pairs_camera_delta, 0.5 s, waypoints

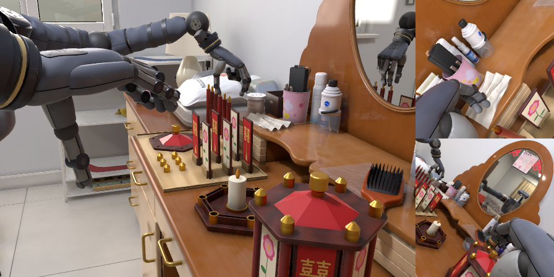R -95 -3 436, 30 69 66, 53 -69 49, 96, tips 15 -12 123, 21 106 124, 4 106 125, -13 107 122, -28 104 102. L 69 -145 1234, -1 95 32, -100 -3 7, 55, tips 15 -12 124, 24 -81 126, 6 -81 125, -10 -40 66, -22 -39 59. Base. Camera 462, 1 -95 -32

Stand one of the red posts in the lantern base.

R: position x=+1 y=+0 z=+0 rotation rx=-0.2 ry=+0.1 rz=+0.4 thumb thumb_x=+0 thumb_y=+0 thumb_z=+0 | L: position x=-2 y=+13 z=+5 rotation rx=+0.2 ry=+0.0 rz=+0.0 grip=-5 thumb thumb_x=+0 thumb_y=-4 thumb_z=+0 index index_x=+0 index_y=+4 index_z=+0 middle middle_x=+0 middle_y=+4 middle_z=+0 ring ring_x=+0 ring_y=+0 ring_z=-1 little little_x=+1 little_y=+0 little_z=-1 | base forward=+0 left=+0 turn_left=+0.0
